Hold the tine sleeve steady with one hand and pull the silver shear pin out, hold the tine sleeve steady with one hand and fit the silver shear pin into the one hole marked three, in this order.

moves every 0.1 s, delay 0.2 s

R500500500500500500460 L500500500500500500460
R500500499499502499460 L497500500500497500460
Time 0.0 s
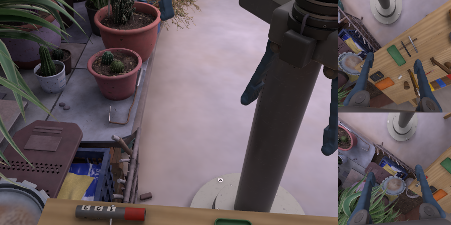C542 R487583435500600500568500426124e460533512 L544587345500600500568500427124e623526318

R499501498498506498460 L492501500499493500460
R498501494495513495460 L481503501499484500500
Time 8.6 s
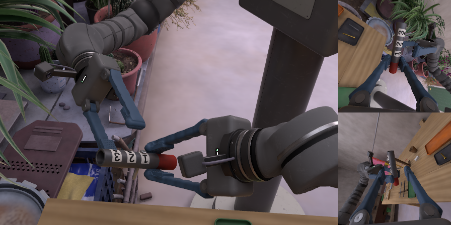C542 R483598345543511411444581483060e480612480 L494604342430558542500441581024e623565312

R515504469
R512500480
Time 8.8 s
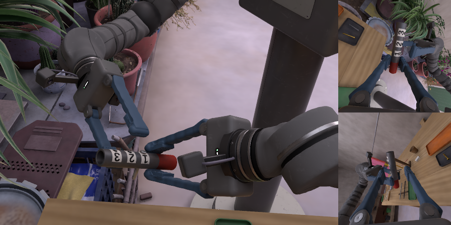C542 R485598341544511411444581483060e481612476 L494604342430558542500442581024e623565312

R509496490
R507491499e502501499
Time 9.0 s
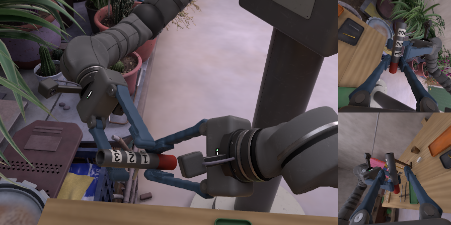C542 R487599335544510411445581482060e483611471 L494604342430558542500442581024e623565313

R506488504
R506489506
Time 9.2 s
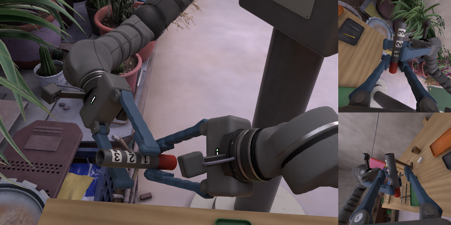C542 R489599333544510411445582482060e484611469 L494604342430558542500441581024e623565313

R505489506
L500501499
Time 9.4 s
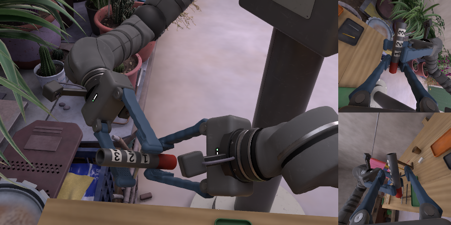C542 R490597333543510410445581483061e484611469 L494604342430558542500442581024e623565313

hold
R499500502502501501500
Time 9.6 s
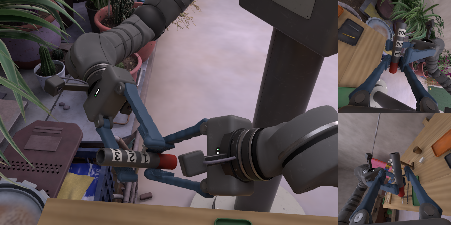C542 R490595334543510410444581483061e484611470 L494604342430557542501442581024e623565313

R497503502505504503500
R495505503509507505500
